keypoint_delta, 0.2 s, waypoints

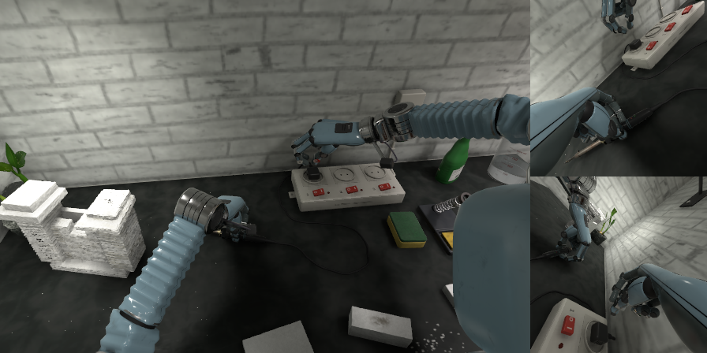R 117 510 670, -14 96 26, -96 -19 18, 6, tips 16 75 127, 26 97 128, 7 98 127, -10 63 72, -20 61 62. L -72 622 512, 3 98 -18, -16 -17 -97, 13, tips 16 -73 126, 25 -103 127, 7 -103 127, -10 -65 58, -22 -62 51. Camera 642, 0 65 76, 100 0 0

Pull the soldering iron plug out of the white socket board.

R501506507536506490475498498t500484500i499519500m500518500r500500500l501500500 L500500500502502513498498488t501485494i498511497m499511497r500500500l501500500
